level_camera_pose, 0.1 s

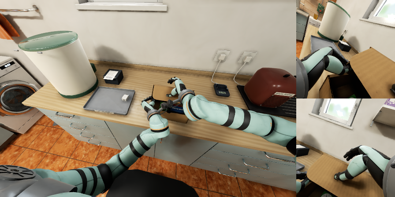R 99 361 400, -39 72 57, 19 -54 82, 55, tips 13 4 105, 18 71 105, 3 71 105. L 10 442 409, 34 25 91, 94 0 -35, 0, tips 12 -31 104, 18 -41 105, 4 -42 105. Base. Head 13 43. Camera 568, -1 74 68, 100 2 0
R525590350461572557519446582055t500500500i500500500m500500500 L503610352534525591594500465000t500500500i500500500m500500500 B500500500 E500500

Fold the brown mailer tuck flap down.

R524591351464578551519453586057t496498499 L502610352534524591594500465000t506480492i498518491m499503498
